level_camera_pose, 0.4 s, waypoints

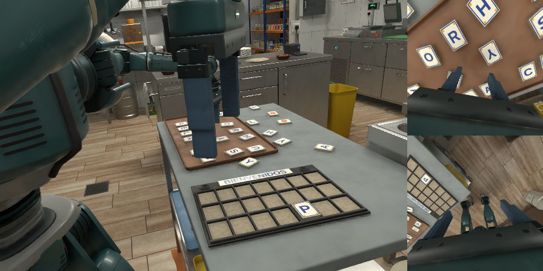R 8 102 302, 0 100 0, -28 0 -96, 110. L 0 345 1022, -1 100 0, -48 -1 -88, 59. Base. Camera 404, -3 36 93, 100 9 0
R502526325500600500472500404110 L500586505499600500452499412059 B500500500

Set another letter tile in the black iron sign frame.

L494590523500600500443500418059
